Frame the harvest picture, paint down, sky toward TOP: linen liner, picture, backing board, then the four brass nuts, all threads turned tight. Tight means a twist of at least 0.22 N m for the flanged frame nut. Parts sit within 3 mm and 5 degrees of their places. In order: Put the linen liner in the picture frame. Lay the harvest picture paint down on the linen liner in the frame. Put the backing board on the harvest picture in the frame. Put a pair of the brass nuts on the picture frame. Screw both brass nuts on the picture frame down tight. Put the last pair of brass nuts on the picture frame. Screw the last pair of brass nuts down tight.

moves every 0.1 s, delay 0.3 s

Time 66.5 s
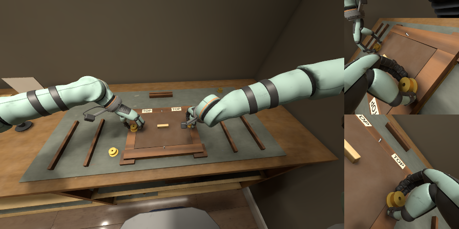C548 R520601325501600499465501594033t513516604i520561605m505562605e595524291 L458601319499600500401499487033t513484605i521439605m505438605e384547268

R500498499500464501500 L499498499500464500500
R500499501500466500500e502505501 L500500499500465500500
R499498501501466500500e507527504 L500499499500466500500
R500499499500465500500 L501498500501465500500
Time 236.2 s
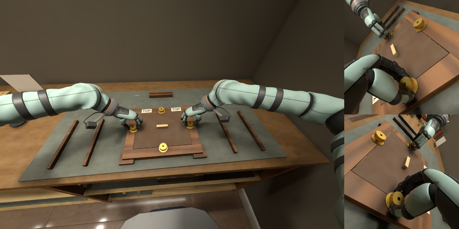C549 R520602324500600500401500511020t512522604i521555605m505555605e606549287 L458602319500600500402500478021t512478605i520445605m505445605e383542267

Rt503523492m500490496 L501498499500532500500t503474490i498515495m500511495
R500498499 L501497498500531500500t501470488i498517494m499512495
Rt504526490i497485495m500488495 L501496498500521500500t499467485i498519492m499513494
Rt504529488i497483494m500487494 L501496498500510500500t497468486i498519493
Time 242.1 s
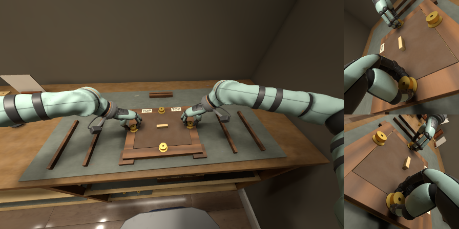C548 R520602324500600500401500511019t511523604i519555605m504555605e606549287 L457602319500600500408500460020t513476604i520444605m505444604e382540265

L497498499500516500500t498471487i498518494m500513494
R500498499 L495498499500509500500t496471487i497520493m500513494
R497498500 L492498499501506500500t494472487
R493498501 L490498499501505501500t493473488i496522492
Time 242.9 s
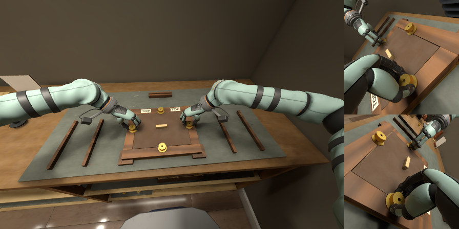C548 R518602325500600500401500511019t512521604i519554605m504553604e603549288 L455602320500600501400500497018t517471603i519438606m504444605e382544268

R484498502 L482500500500505501500
R488498502 L485499499500505501500
R491498501t502533486 L488499498500505501500
R493498501 L491500498500504501500t505480490i495526492m499510495
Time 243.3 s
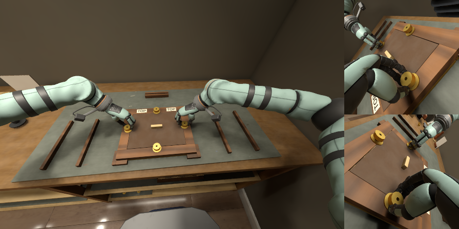C548 R512602325501600500401500511019t513521605i520553605m506552604e599550292 L449602321501600500400501505012t510467602i523437606m505448604e382546267

R494498501
L494499498500501501500
Lt506478489i497528491m500512495
hold
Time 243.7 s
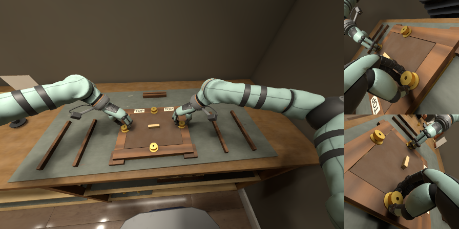C548 R510602326500600500401500511019t514521604i521554605m506552604e597550293 L446602321501600500401501510012t511467602i521437607m505448604e381546267

hold
Lm500505498
Lt505477488i494529491m500499501
hold
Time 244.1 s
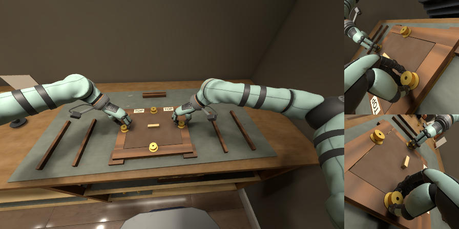C548 R510602326500600500401500511019t514521604i521554605m506552604e597550293 L446602321500600500401500511008t511467602i523437607m504455601e382546267

hold
Rt501525491i497487496m499492497 L499500497500496501500t504482492i498522495
R500498500t500509498i499496499m500497499 L500500496500491501500t501494498i500508499
R500498499t500499500i500501500m500501500 L502500495500486500500t500501500i501499500
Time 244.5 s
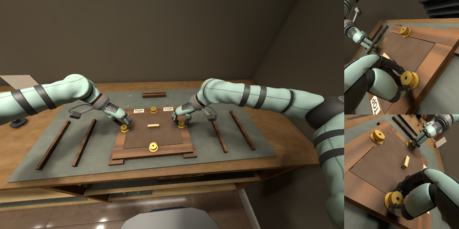C548 R510602326500600500401500511019t513521604i521554605m506553604e598550293 L446602321500600500401500511008t511467602i519436607m504456601e382546267

R500498498t500499500i500501500 L503500494500484500500t501501500i500498500m500499500
Rt500499500i500502500m500502500 L503501494500485501500t501501500i500497500m500498500e495491493
R501499497t500499500i500502500m500502500 L504501493500487501500t502501500i500497500m500496501e497494496
Rt500496500i500506500m500506500 L503500494500492500500t502506500i500495499m500490502e498497497
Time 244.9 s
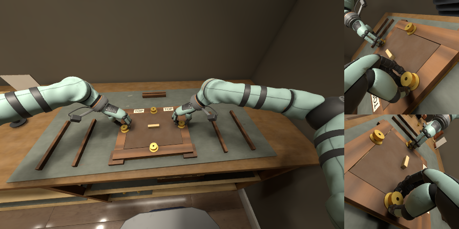C549 R510602325500600500401500511023t513519605i521555605m506554605e599550293 L447602320500600500400500493011t510470602i520436607m504456601e380544264

Rt499496499i499506500m500507500 Lt503513501m501481504
R500497498500500500500 Lt504516502i500500499m501477505
Rt499500500 Li500503499m502479503
Lt501505501i500505500m501493502
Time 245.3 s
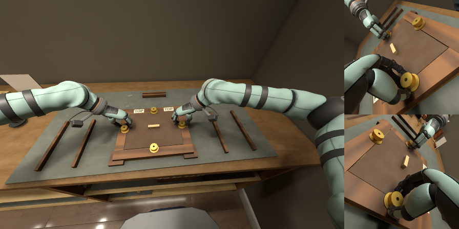C549 R510602325500600501401500511031t513516605i521560605m506559605e599550292 L448602319500600500402500481023t511476603i520431606m504449602e379542262

Lt500499500i500504500m500501500
Rt500501500 Lt500498500m500505500
L500498500
Lm500502500
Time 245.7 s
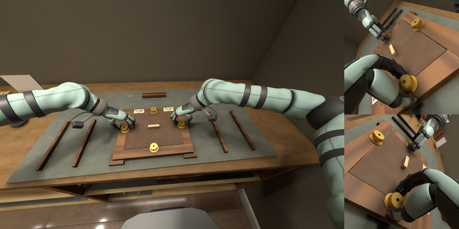C548 R510602325500600500401500511034t512515604i520562605m506562605e598550293 L448602319500600500402500481040t513486605i520435606m505432606e379542262

hold
R501499499 L501499499
hold
Rt500505500i500495500m499496500 L501499498t500495500i500506500m500505500
R501499498 L501498497
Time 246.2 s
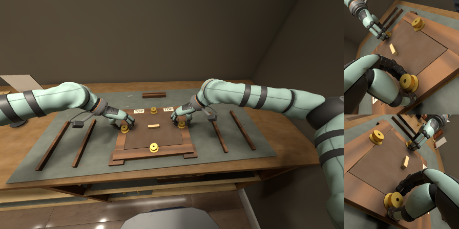C548 R510602325500600500401500511034t513516604i520562605m506562605e599550293 L448602319500600500402500481036t513485605i520436606m505436605e379542262

R501499497i500494500m500496500 L501498496i500506500m500505500
Rt500499500i500494500m500496500 Lt499496500i500506500m500505500
Ri500494500m500496500 Lt499496500i500501500m500505500
R500498499i500499500m500496500 Lt500496500m500505500
Rm500496500 Lt500498500m500501500
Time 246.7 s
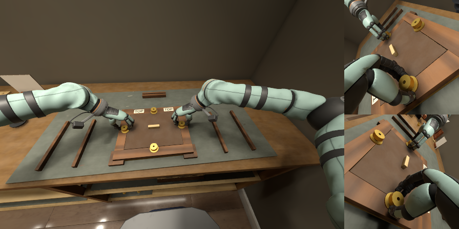C548 R510602325500600500401500511025t512520604i520557606m505558605e599550292 L448602318500600500402500480027t513481605i520442606m505441605e379542262

Rm500498500 Lt501489497i499510498m500506498
Rt501513498i499491498m500495498 L501499499t502477492i498516496m499512495
Rt502525492i498485495m499490495 Lt504468486i497520493m499516492
Rt504533487i497481493m499485493
Rt503525491i497485495m499489495 Lt504468486i497520493m500514494
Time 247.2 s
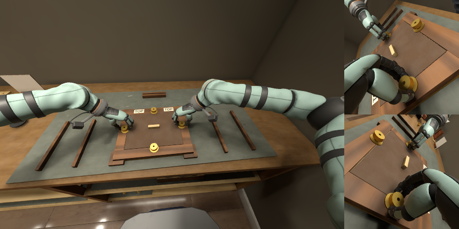C548 R510602325500600500401500511025t512518604i520556606m505555605e599550293 L448602318500600500402500481021t513477604i520443606m505444605e379542262

Rt503521493i497487496m500491496 L501498499500507500500
Rt503522492i497486495m500490495 L501498499500522500500t504475490i498517494m500510496
Rt504525490i497484494m500488495 L501499498500532500500t503476491i498516495
Rt504529488i497483493m500487494 L501499498500535500500t501473489i498518494
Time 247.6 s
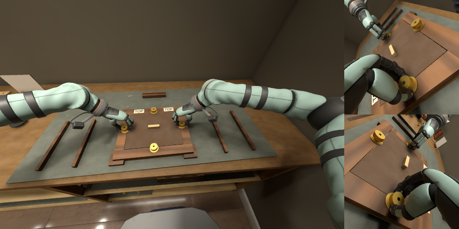C548 R510602325500600500401500511019t512522604i521554606m505554604e599550292 L448602318500600500401500485019t512477604i520444606m504447605e379542263

Rt504530487i497482493 L501498497501535500500t499469487i498520493m501511495
Rm499486494 L501498497501534500500t497468485i498521492m501511495
Rt504527490i497484494m499488495 L500498498500527501500t495469486
Rt503522492i497486495m499490496 L500498497500514501500t492469486
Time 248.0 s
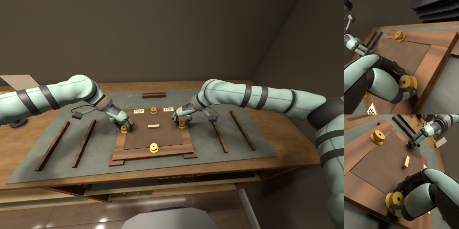C548 R510602325500600500401500511019t512522604i521554605m506554604e599550292 L448602318500600501406500533018t519476604i520443606m504448604e385547270

Rt504525491i496484494m500488495 Lt489470486
Rt504528489i496483493m499487494 L498498497500501500500
Rt504530488i496482493m499486494 Lt487469486
hold
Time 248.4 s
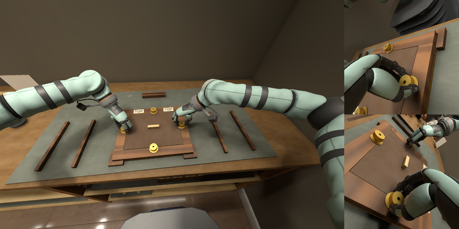C549 R510602324500600500401500511019t512522604i522554605m505554605e599550292 L449602318500600501416499555016t523475604i522444606m504450604e389548274

Rt502516495i498491497m500493497 L499498497500500500500t493484495i497510497m501505498
Rt500499500i499500500m501500500 L499498497500498500500t501500500i499500500m500501500
Rt500499500i500501500m501501500 L499499497500495501500t500501500i500499500m500499500
Rt500498500i500502500m501502500 L499499498500493501500t500501500i501499500m500498500e497497497
Rt500498500i500502500m500502500 L499499498500489500500t499501500i501498500m500497500
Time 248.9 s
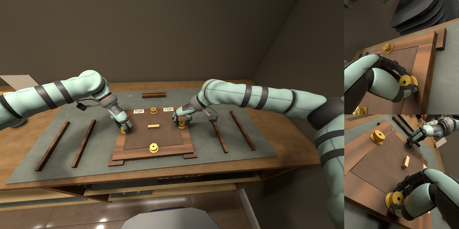C549 R510602325500600500401500511019t512522604i522554606m504554605e599550292 L449602318500600500416500554017t523476604i522444606m504449604e389548274

Rt500498500i500502500m500502500 L499498498500484500500t499502500i500498500m500497500
Rt500494500i500508499m500508500 L499498498500476500500t495508500i499493499m501490500
Rt501496500i499507499m500507500 L499499498500466500500t492508500i498495499m501488500
L499499499500469500500t492506500m502490500
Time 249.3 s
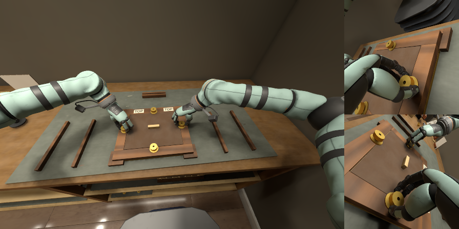C549 R510602325500600500401500511025t512519604i522557606m505557605e599550292 L449602318500600500409500542022t524478604i523441606m503447604e386547271

Ri499502500 L500498499501485499500t494502500m501496501
Lt496500500i499500500m501500501
L501499500500500500500
hold
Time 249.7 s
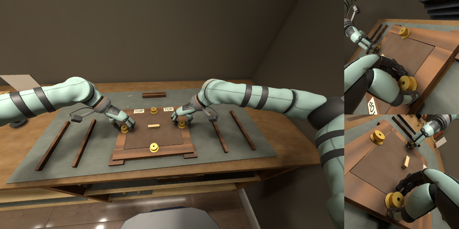C548 R510602325500600500401500511036t513515604i521564605m505563605e599550293 L448602318499600500400499502037t516485604i521436605m505435605e381545265

hold
L500498498
hold
R500498498 L500498497
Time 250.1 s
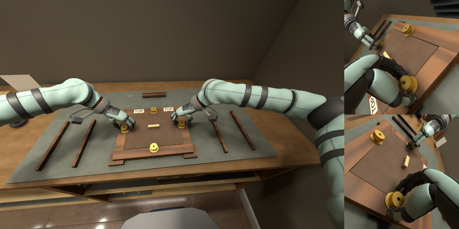C549 R510602325500600500401500511036t513515604i521564605m505564605e599550292 L448602318500600501400500501037t513485604i520436605m505436605e381545265

L500498497
hold
hold
L501497498500488500500t499499500m500501500e497493496
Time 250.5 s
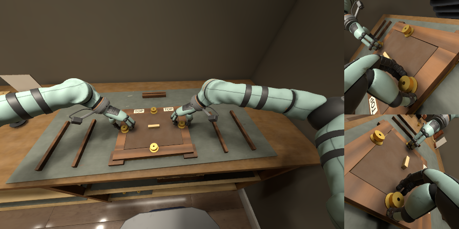C548 R510601325500600500401500511036t513515604i521564605m505564605e599550292 L448602318500600501400500501037t513485604i520436605m505436605e380545265

L501497498500475500500t500494499i500502500m500503499
L499498498500462501500t500499500m500502500
L499498499500453501500t500495499i500502500m500503499
L501498498500451500500t500501500m500500501
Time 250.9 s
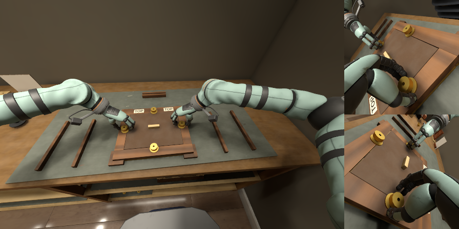C549 R510601324500600500401500511036t513515604i521564605m505564605e599550292 L448601317499600500401500488036t513485604i520436605m505436605e379542262

L501498498500453499500
L501499499501452500500m500499500
L500499501501448500500
L500497501501445500500
